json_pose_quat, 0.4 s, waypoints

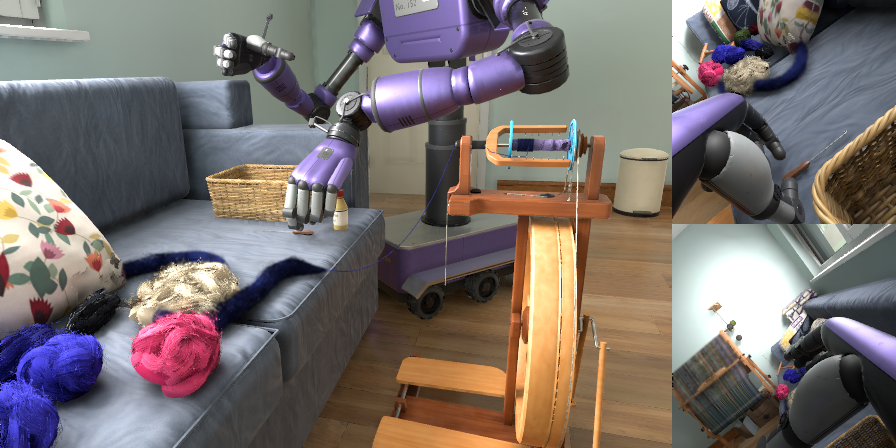R 767 33 959, -17 97 -19, 97 20 13, 168, tips 26 -18 216, 37 182 218, 7 183 219, -22 184 213, -49 181 180. L 800 408 496, 9 -15 -99, -84 -55 1, 20, tips 29 -49 196, 29 -115 198, 11 -76 130, -17 -70 116, -37 -68 104. Camera 1267 1570 885, -41 -86 -29, -90 44 -4
{"right": {"position": [0.767, 0.033, 0.959], "rotation": [0.460, -0.456, -0.622, -0.439], "gripper": 0.168, "thumb": [0.026, -0.018, 0.216], "index": [0.037, 0.182, 0.218], "middle": [0.007, 0.183, 0.219], "ring": [-0.022, 0.184, 0.213], "little": [-0.049, 0.181, 0.180]}, "left": {"position": [0.800, 0.408, 0.496], "rotation": [0.043, 0.877, -0.473, 0.074], "gripper": 0.020, "thumb": [0.029, -0.049, 0.196], "index": [0.029, -0.115, 0.198], "middle": [0.011, -0.076, 0.130], "ring": [-0.017, -0.070, 0.116], "little": [-0.037, -0.068, 0.104]}}

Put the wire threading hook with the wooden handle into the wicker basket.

{"left": {"position": [0.801, 0.406, 0.478], "rotation": [0.041, 0.877, -0.473, 0.078], "index": [0.029, -0.114, 0.198], "middle": [0.010, -0.077, 0.130]}}
